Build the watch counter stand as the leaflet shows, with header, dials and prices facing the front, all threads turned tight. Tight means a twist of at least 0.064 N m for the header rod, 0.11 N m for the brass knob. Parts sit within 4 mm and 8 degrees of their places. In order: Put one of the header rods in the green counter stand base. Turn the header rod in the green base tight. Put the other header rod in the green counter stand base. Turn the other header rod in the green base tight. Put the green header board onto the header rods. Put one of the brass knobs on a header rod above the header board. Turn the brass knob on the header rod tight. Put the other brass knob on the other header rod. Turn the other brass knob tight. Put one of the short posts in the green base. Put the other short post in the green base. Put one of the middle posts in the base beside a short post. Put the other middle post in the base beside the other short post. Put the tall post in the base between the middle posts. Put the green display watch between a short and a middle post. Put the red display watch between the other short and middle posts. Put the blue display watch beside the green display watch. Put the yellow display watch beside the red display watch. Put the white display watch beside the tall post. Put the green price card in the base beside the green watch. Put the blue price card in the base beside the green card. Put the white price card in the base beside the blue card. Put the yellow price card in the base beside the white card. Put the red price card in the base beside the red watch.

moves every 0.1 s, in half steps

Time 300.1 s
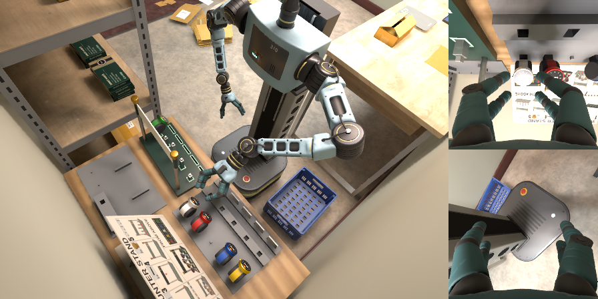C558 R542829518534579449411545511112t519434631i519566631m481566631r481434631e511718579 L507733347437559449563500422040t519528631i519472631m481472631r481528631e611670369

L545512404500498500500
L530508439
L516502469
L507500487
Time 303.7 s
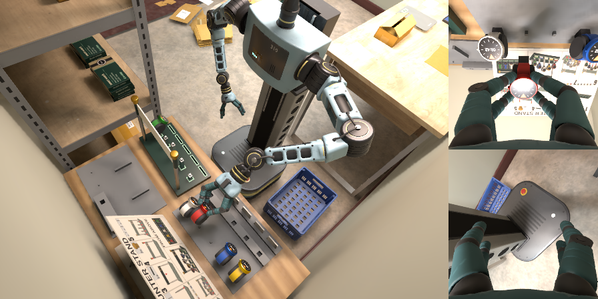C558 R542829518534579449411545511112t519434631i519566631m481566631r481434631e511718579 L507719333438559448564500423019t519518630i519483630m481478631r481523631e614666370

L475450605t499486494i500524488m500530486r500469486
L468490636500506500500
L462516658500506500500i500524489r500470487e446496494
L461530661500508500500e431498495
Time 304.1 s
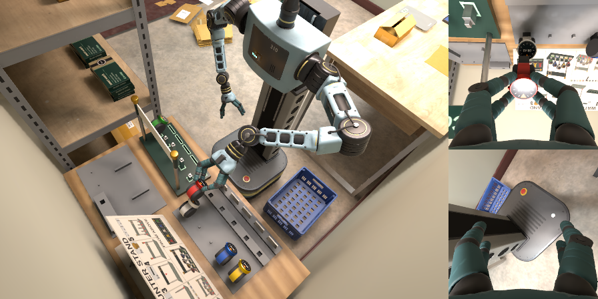C558 R542829518534579449411545511112t519434631i519566631m481566631r481434631e511718579 L502717354437559450562500421019t519518629i519483630m481478631r481523631e611664370

L466534652e422498497
L472536627500506500500
L480534594
L487528561500504502500t499492498i500516494m500522492r500478492
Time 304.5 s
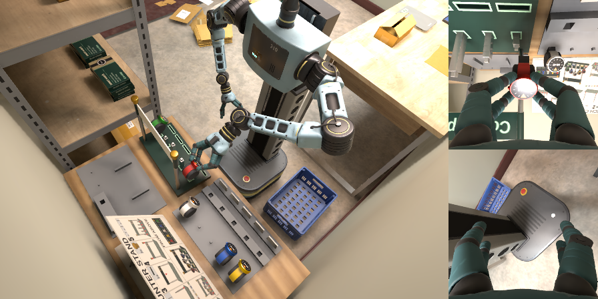C558 R542829518534579449411545511112t519434631i519566631m481566631r481434631e511718579 L498722372436559451560500420019t519518629i519483630m481478631r481523631e599665370

L494520532i500515494
L499512514r500477492
hold
hold
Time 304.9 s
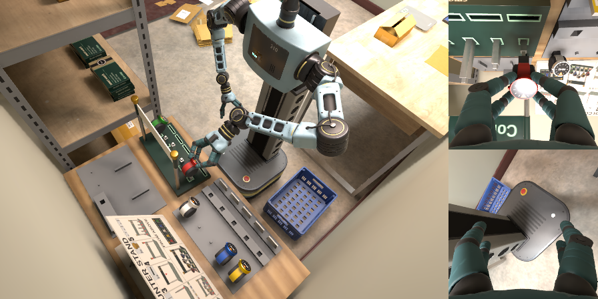C558 R542829518534579449411545511112t519434631i519566631m481566631r481434631e511718579 L497725377434558452559500419020t519519630i519483630m481478631r481523631e596666370

hold
Lt500490496i500517493m500523491r500475490
Lt500488496i500519492m500526490r500473489
Lt500486495i500522490m500528487r500470487
Li500523489m500530486r500469485
L504498501
L504498499t499486495r500469486
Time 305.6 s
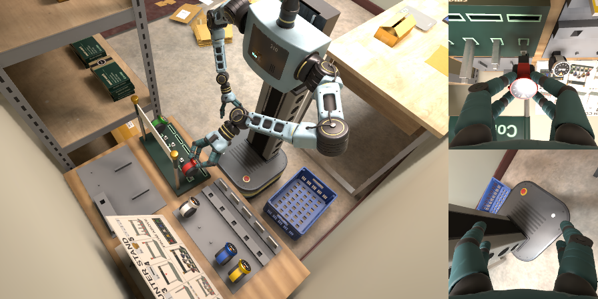C558 R542829518534579449411545511112t519434631i519566631m481566631r481434631e511718579 L497725376434558452559500419019t520518630i519483630m481478631r481523631e596666370

hold
hold
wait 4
L501500502
hold
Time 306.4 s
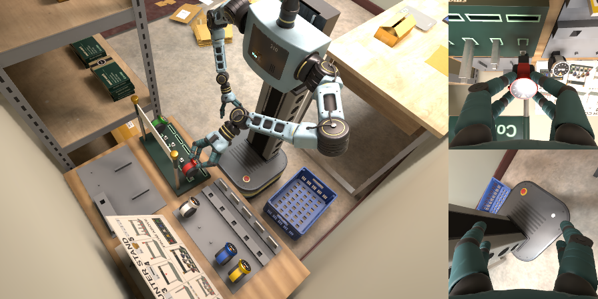C558 R542829518534579449411545511112t519434631i519566631m481566631r481434631e511718579 L497725376434558452559500419019t519518630i519483630m481478631r481523631e597666370

L500506502
L500510502
L501512502
L501512502
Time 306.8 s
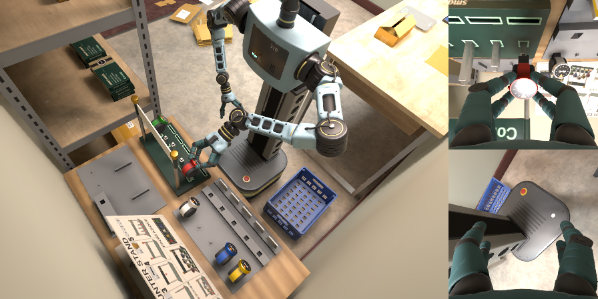C558 R542829518534579449411545511112t519434631i519566631m481566631r481434631e511718579 L497726376434558452559500419019t519518630i519483630m481478631r481523631e596667370

hold
hold
hold
hold
L502502500
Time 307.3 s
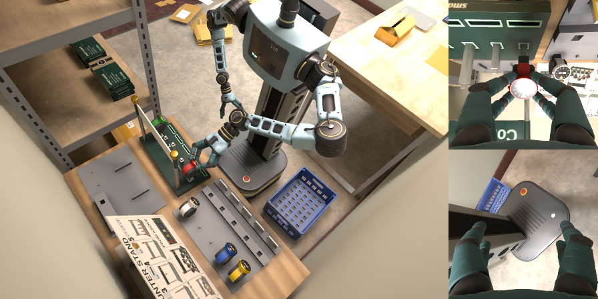C558 R542829518534579449411545511112t519434631i519566631m481566631r481434631e511718579 L497727377434558452559500419019t519518630i519483630m481478631r481523631e596667370

L502504500t499490497i500518493m500523491r500476491
L502506500t500497499i500506498m500508498r500492498
L502504500t500501500i500499500m500499500r500501500
Lt500503500i500497500m500497500r500503500
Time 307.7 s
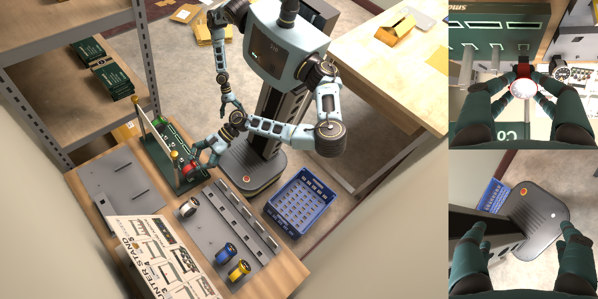C558 R542829518534579449411545511112t519434631i519566631m481566631r481434631e511718579 L497728376434558452559500419022t520519630i519481630m481476631r481525631e596668370

Lt500505500i500495500m500495500r500504500
L507496504t499508501i500491501m500495500r500505500
L515490508
L531482510m500499500r500501500
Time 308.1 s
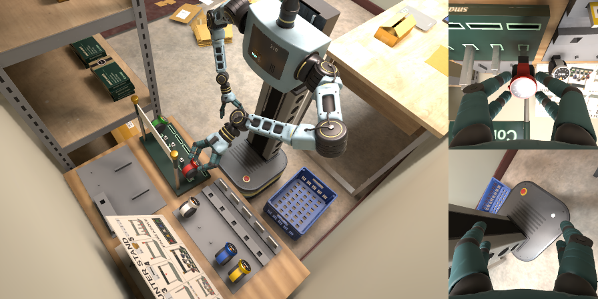C558 R542829518534579449411545511112t519434631i519566631m481566631r481434631e511718579 L497728377434558452559500419036t519526631i519474631m481472631r481529631e596668370

L547476504i500498500r500499500
L565480481
L578490454500498500500e600502503
L590502420e627508512
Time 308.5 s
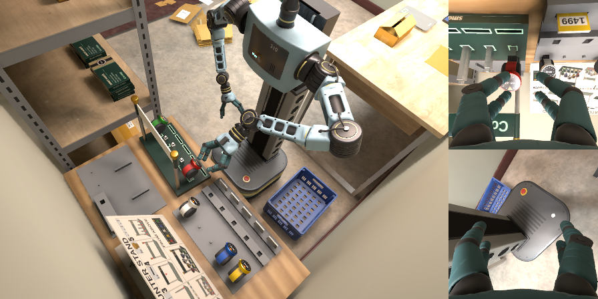C558 R542829518534579449411545511112t519434631i519566631m481566631r481434631e511718579 L507725373435558452559500419039t519528631i519472631m481472631r481528631e607668369

L597512395500496500500e639526523
L597520376500496500500
L592522366500496500500
L580522357500496500500
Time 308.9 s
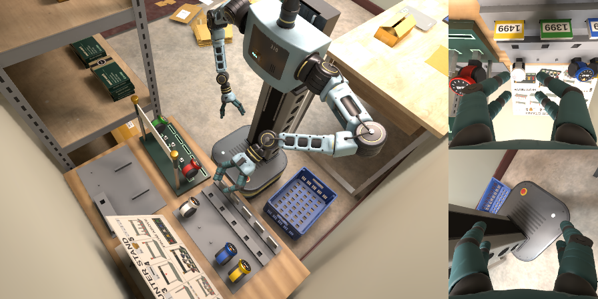C558 R542829518534579449411545511112t519434631i519566631m481566631r481434631e511718579 L522728354435559451560500420039t519528631i519472631m481472631r481528631e628672373

L566522352500494500500
L552522344
L543520340498494500500
L534518341
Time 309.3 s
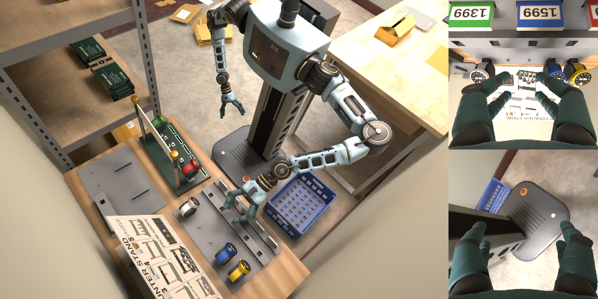C558 R542829518534579449411545511112t519434631i519566631m481566631r481434631e511718579 L530732328437559450562501422039t519528631i519472631m481472631r481528631e635674376

L529518353498496500500
L524512382
L518506414500496500500
L510500451
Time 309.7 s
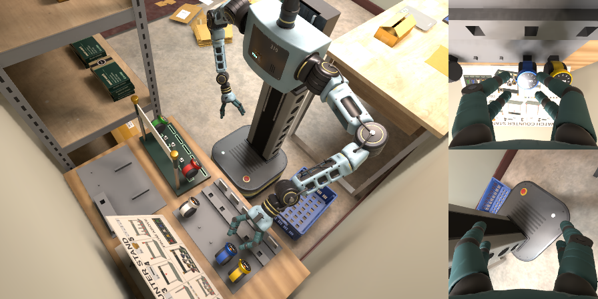C558 R542829517534579449411545511112t519434631i519566631m481566631r481434631e511718579 L534734310437559449563501423039t519528631i519472631m481472631r481528631e630673374

hold
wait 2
L500498502
hold
hold
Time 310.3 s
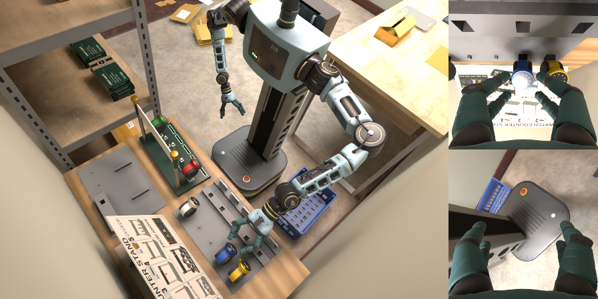C558 R542829517534579449411545511112t519434631i519566631m481566631r481434631e511718579 L534734308438559448564500423039t519528631i519472631m481472631r481528631e629673374

L500498502
L499498504
hold
L499500504
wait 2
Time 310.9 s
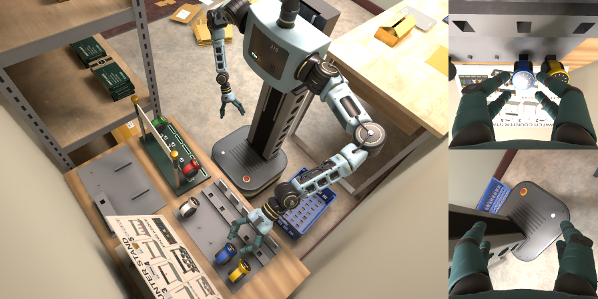C558 R542829518534579449411545511112t519434631i519566631m481566631r481434631e511718579 L534734308438559448564500423039t519528631i519472631m481472631r481528631e628673373

hold
L496500499
L493504496
L485512488
L480518482
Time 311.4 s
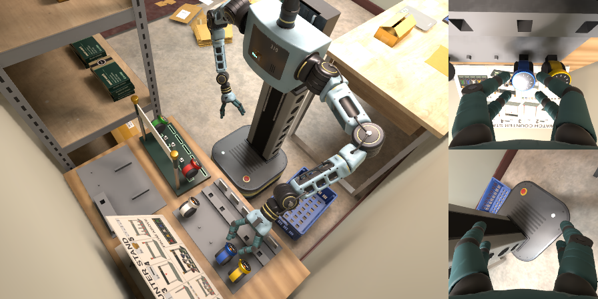C558 R542829518534579449411545511112t519434631i519566631m481566631r481434631e511718579 L533735307438559448564500423039t519528631i519472631m481472631r481528631e627673373

L478520482498500500500
L483516487t500494500i500505500m500505500r500494500
L489510493t500490500r500490500
Lt500495500i500505500m500505500r500495500
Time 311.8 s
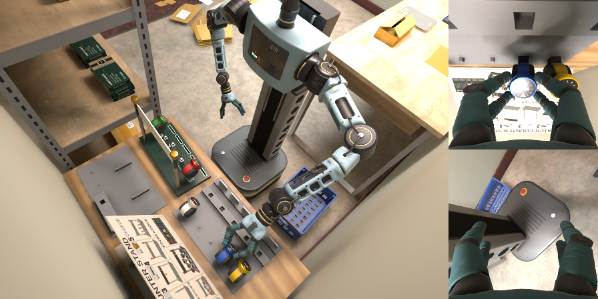C558 R542829517534579449411545511112t519434631i519566631m481566631r481434631e511718579 L529738304438559448564500423031t519522631i519475631m481475631r481524631e622673371

L498500500t500496500i500505500m500501500r500501500
Li500505500r500501500
Lt500497499i500504499m500506498r500494498
Lt500492497i500512496m500515496r500483495
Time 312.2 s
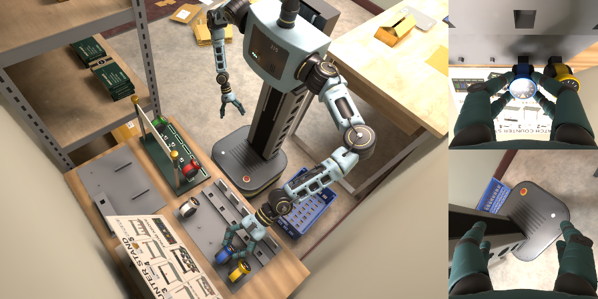C558 R542829518534579449411545511112t519434631i519566631m481566631r481434631e511718579 L529739304438559448564500423024t519519631i519479631m481476631r481524631e621673371

Lt500487495i500519492m500523492r500476491
hold
L501492502r500478492
L501480502
L500458506
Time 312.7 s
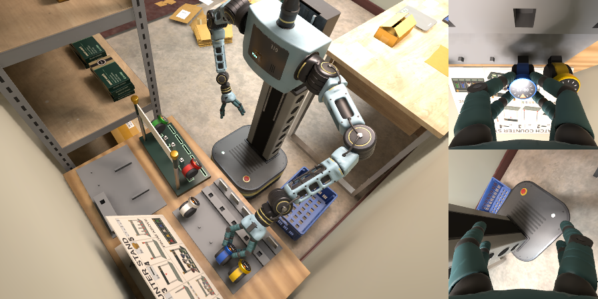C558 R542829517534579449411545511112t519434631i519566631m481566631r481434631e511718579 L529738304438559448564500423020t519517630i519481630m481477631r481522631e621673371

L499432514e527488507
L493414535
L483410566500502500500t499488496i500520492m500524491r500476491
L473418600t499486495i500523490m500527489r500473489
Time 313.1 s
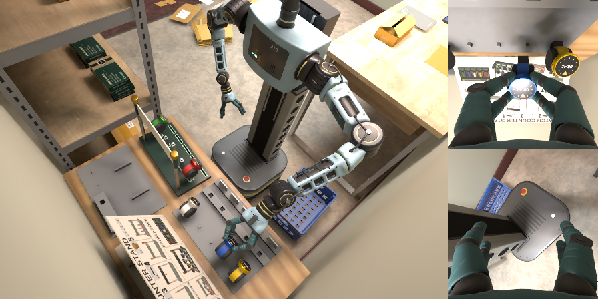C558 R542829518534579449411545511112t519434631i519566631m481566631r481434631e511718579 L528727308438559448564500423020t519517630i519481630m481477631r481522631e626671373

L462430633t500484494i500525489m500530487r500470487
L455436654500502500500
L452440665500504502500i500525488
L452442672
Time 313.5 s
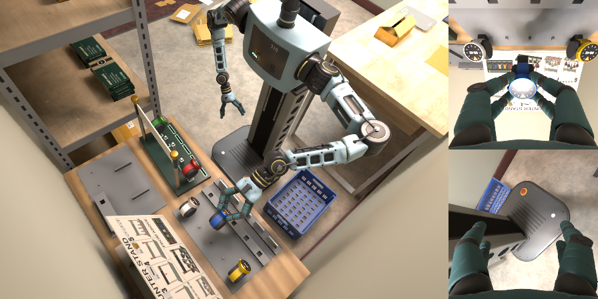C558 R542829518534579449411545511112t519434631i519566631m481566631r481434631e511718579 L522716330438559449563500423019t520516630i519481630m481477631r481522631e630671374

L452444674500504502500e471480491
L448448673e449472483
L441454669500504500500e423462478
L428462663e388456478
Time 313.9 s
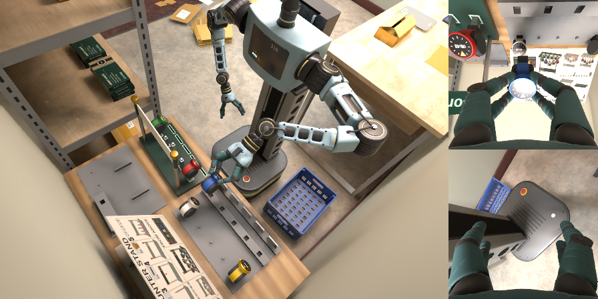C558 R542829518534579449411545511112t519434631i519566631m481566631r481434631e511718579 L515709354437559449562500422019t520516630i519481630m481477631r481522631e623667372

L411474655500504500500e358454483
L396484649e332454495
L386492642
L380496641501504502500
